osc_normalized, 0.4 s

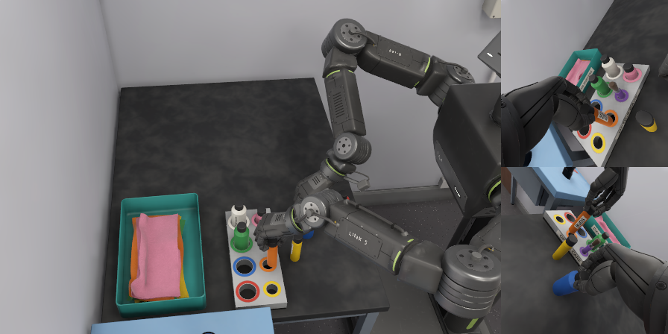R 471 15 96, 0 0 -100, 96 30 0, 15, tips 13 25 105, 18 53 106, 3 54 105, -11 47 102, -23 49 92. L 584 121 140, 0 0 -100, -89 45 0, 16, tips 13 -25 104, 18 -53 106, 3 -53 105, -11 -47 102, -23 -49 92. Base. Camera 739 782 1107, -10 -68 -73, -99 12 3

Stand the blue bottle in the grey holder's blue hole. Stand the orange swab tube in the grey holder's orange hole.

[0.000, 0.000, 0.000, 0.000, 0.000, 0.000, 1.00, 0.000, 0.000, 0.000, 0.000, 0.000, 0.000, 0.000, 0.000, 0.000, 0.000, 0.000, 0.000, 0.000, 0.000, 0.000, 0.031, -0.026, -0.031, -0.001, 0.012, 0.017, 0.98, -0.006, 0.032, 0.016, 0.004, -0.014, 0.001, -0.003, -0.010, 0.005, 0.000, 0.000, 0.000, 0.000, 0.000, 0.000, 0.000, 0.000, 0.000]
